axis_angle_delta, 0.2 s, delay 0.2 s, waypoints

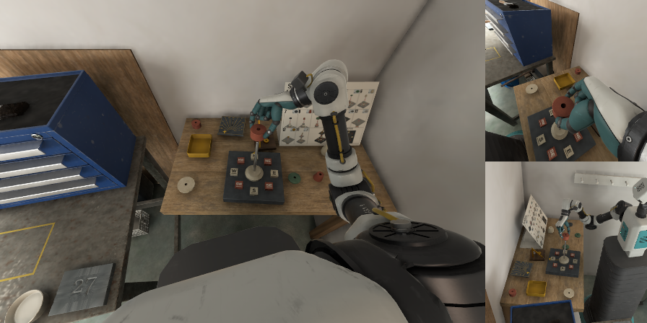R 419 -165 304, -25 43 -87, 88 47 -1, 28, tips 15 17 124, 15 75 125, 6 45 62, -10 43 55, -22 42 50. Base. Camera 62 -22 679, 55 -14 -82, -25 -97 0

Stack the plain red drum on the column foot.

position: 0.1 -0.1 -3.9; rotation: 0.53 -0.25 -0.81 0.7; gripper: 1.3; thumb: 0.2 1.9 -0.4; index: 0.2 -1.8 -0.4; middle: 0.0 0.0 0.0; ring: 0.0 -0.1 0.0; little: 0.1 -0.1 0.1
base: 0.0 0.0 0.0
